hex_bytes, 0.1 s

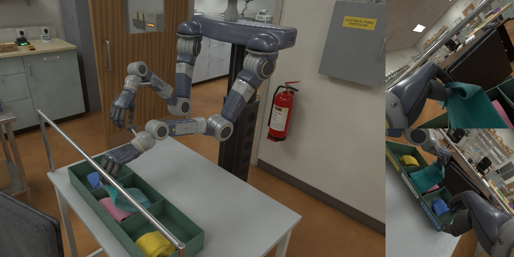R -262 551 1083, -4 100 -8, -37 -9 -92, 43, tips 15 18 124, 21 76 125, 4 76 125, -12 76 121, -27 78 109. L -265 599 764, -36 87 -34, 64 49 59, 2, tips 11 -40 123, 20 -56 126, 4 -58 126, -13 -51 122, -27 -52 110. Base. Camera 794, 2 46 89, 100 -4 0

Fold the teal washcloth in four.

8008008008008008008D18008008008008008008008008008008008008008008007FA7EF811810802800FFF800800800800800800800800800800800800800800800800800800
